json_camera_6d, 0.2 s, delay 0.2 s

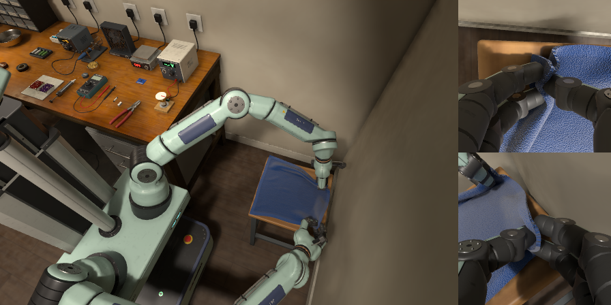R 351 297 1018, 55 -27 79, 57 82 -12, 0, tips 0 -9 177, 15 7 178, -15 8 179. L 417 129 1138, 25 61 76, -25 79 -55, 0, tips 0 20 174, 15 1 177, -15 2 176. Camera 1588, -5 -57 -82
{"right": {"position": [0.351, 0.297, 1.018], "rotation": [0.616, -0.513, -0.598, 0.567, 0.816, -0.115], "gripper": 0.000, "thumb": [0.000, -0.009, 0.177], "index": [0.015, 0.007, 0.178], "middle": [-0.015, 0.008, 0.179]}, "left": {"position": [0.417, 0.129, 1.138], "rotation": [0.935, 0.055, -0.351, -0.254, 0.793, -0.553], "gripper": 0.000, "thumb": [0.000, 0.020, 0.174], "index": [0.015, 0.001, 0.177], "middle": [-0.015, 0.002, 0.176]}}

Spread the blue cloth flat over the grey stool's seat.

{"right": {"position": [0.351, 0.297, 1.018], "rotation": [0.616, -0.512, -0.599, 0.567, 0.816, -0.115], "gripper": 0.000, "thumb": [0.000, 0.022, 0.159], "index": [0.015, -0.017, 0.165], "middle": [-0.015, -0.017, 0.165]}, "left": {"position": [0.418, 0.134, 1.143], "rotation": [0.935, 0.056, -0.351, -0.255, 0.793, -0.553], "gripper": 0.014, "thumb": [0.000, 0.022, 0.176], "index": [0.015, -0.019, 0.177], "middle": [-0.015, -0.020, 0.177]}}
